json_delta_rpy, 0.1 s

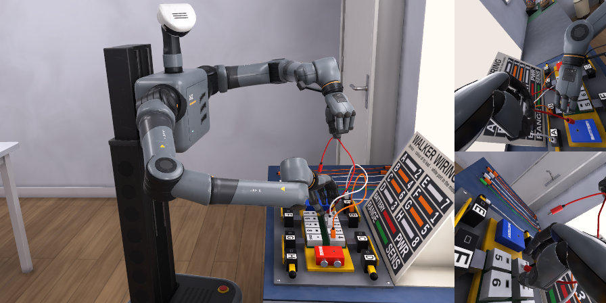R 563 -156 71, 33 20 -92, 23 93 28, 34, tips 16 19 124, 26 70 124, 6 70 125, -15 70 121. L 593 -72 260, 0 -1 -100, -53 85 -1, 0, tips 17 -39 108, 24 -50 109, 6 -45 63, -14 -42 56. Base. Camera 609 -1358 623, -26 92 -30, 97 26 -5

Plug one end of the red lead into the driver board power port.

{"right": {"position": {"x": -6.3, "y": -0.8, "z": 14.0}, "grip": 0.32, "thumb": {"thumb_x": 0.4, "thumb_y": 1.8, "thumb_z": 0.0}}, "left": {"position": {"x": -0.5, "y": -0.8, "z": 1.8}}}
